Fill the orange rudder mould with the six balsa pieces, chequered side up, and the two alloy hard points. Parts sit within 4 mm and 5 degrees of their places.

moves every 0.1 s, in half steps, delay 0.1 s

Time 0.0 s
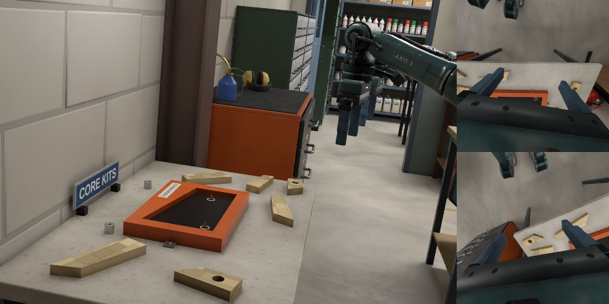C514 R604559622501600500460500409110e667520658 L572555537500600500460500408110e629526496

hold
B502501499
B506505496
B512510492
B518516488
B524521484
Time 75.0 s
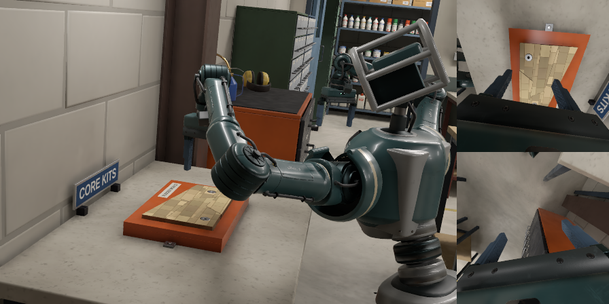C514 R602581711501600500406500465110e670546688 L497586550500600500406500535080e515564485

hold
hold
hold
hold
hold
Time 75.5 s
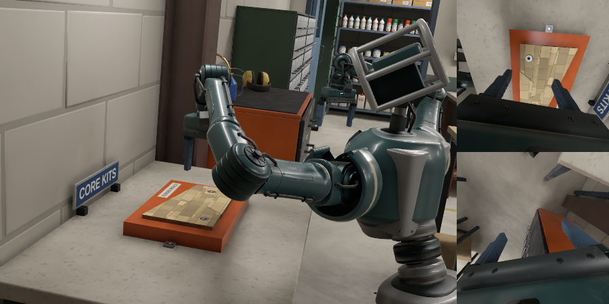C514 R602580711501600500406500465110e670545688 L497586550500600499406500535080e515564485

hold
hold
hold
hold
hold
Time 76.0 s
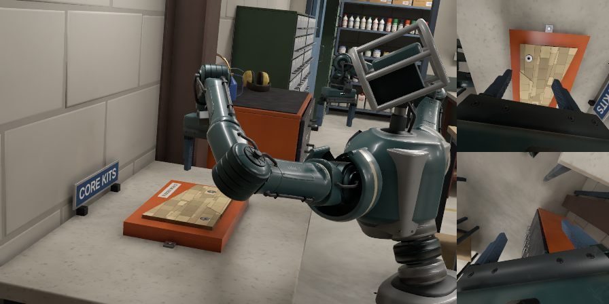C514 R602580711501600500406500465110e670545688 L497586550500600499406500535080e515564485

done
